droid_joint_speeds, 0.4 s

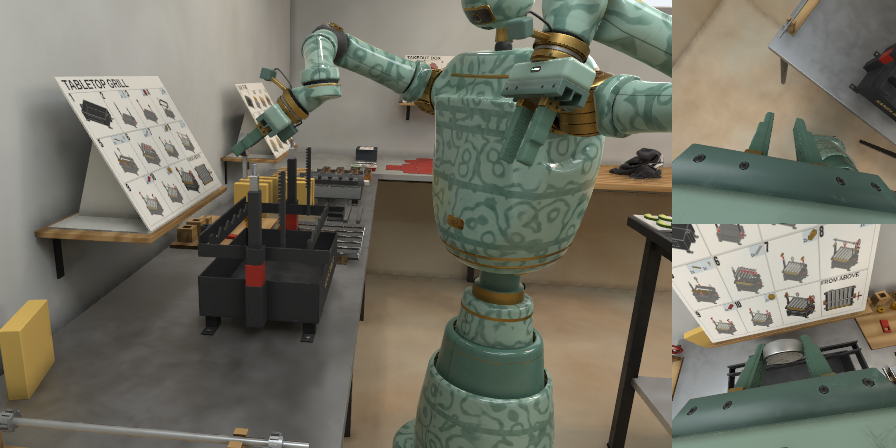R joints 120 14 -117 92 -149 102 80, 613 -127 331, 67 -40 -63, -51 -86 1, 47. L joints 77 90 -42 122 132 -118 -115, 397 432 388, 39 2 -92, -10 -99 -7, 28. Torso joints 343. Base. Camera 916 980 484, -41 -87 -27, -91 42 3

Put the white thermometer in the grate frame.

[-0.48, -0.59, 0.08, -1.29, 0.08, -0.38, -0.32, 0.67, 0.00, 0.01, 0.00, 0.00, 0.00, 0.01, -0.01, 0.74, 0.000, 0.000, 0.000, 0.000]
